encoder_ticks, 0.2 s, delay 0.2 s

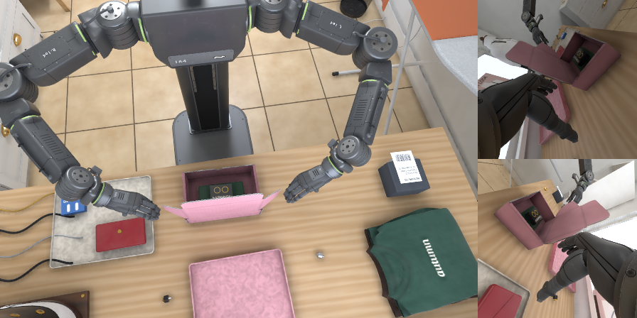R joints 86 67 -102 99 127 -37 -83, 531 -239 162, 35 12 -93, 10 98 16, 81, tips 12 -11 103, 17 90 104, 3 90 105, -11 90 102, -24 88 86. L joints 83 64 -97 92 130 -43 -88, 547 239 163, 34 -14 -93, -3 99 -16, 81, tips 13 11 103, 18 -89 104, 3 -90 105, -10 -90 102, -23 -88 86. Torso joints 729. Base. Camera 745 -7 1035, -36 8 -93, 16 99 2
3029,2810,887,3170,3497,1627,1109,81,12,-11,103,17,90,104,3,90,105,-11,90,102,-24,88,86,2993,2772,942,3096,3530,1560,1045,81,13,11,103,18,-89,104,3,-90,105,-10,-90,102,-23,-88,86,729,0,0,2048

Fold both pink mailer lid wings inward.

3006,2812,906,3159,3540,1617,993,81,13,-11,103,17,89,104,3,90,105,-10,90,103,-24,88,86,2965,2770,970,3080,3558,1541,939,81,13,10,103,18,-89,104,3,-90,105,-10,-90,102,-23,-88,86,727,0,0,2048
